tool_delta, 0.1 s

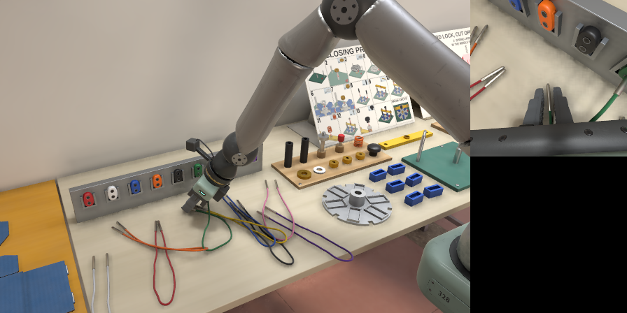R -114 590 804, -56 81 20, 33 0 94, 13. Camera 606, 0 49 87, 100 0 0

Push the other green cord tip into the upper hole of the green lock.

R494499496
